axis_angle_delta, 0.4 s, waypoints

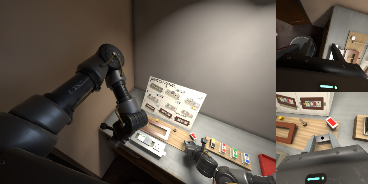R 492 -228 48, 74 13 -66, 17 -99 0, 44. L 331 206 184, 9 34 -94, 97 -24 0, 64. Base. Camera 129 22 793, 68 20 -70, 28 -96 0

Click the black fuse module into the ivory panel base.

right position: -0.2 2.0 3.5; rotation: -0.01 0.01 1.00 4.8; gripper: 3.4
left position: 0.0 0.0 0.0
base: 0.0 0.0 0.0
